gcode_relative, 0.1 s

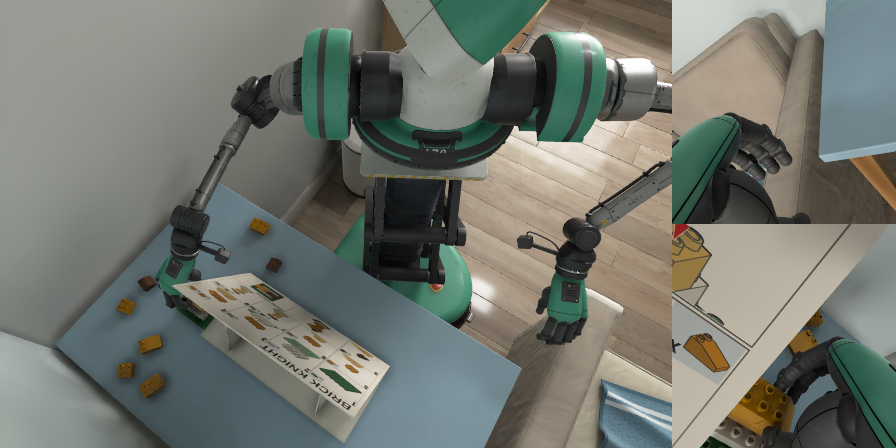R 321 -536 779, 2 0 -100, 86 -50 1, 26, tips 15 27 124, 23 67 125, 6 67 124, -10 43 56, -22 42 51. L 352 269 814, 16 -3 -99, -98 9 -17, 46, tips 15 -17 124, 21 -77 125, 4 -78 125, -12 -78 122, -27 -80 109. Base. Camera 630 -124 1782, -46 -7 -89, -7 100 -4

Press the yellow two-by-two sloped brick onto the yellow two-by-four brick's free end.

T1 G91 G1 X-3.9 Y-1.7 Z0.5 A0.0 B0.0 C0.0 S10.6
T2 G91 G1 X0.0 Y0.0 Z0.0 A0.0 B0.0 C0.0 S45.8
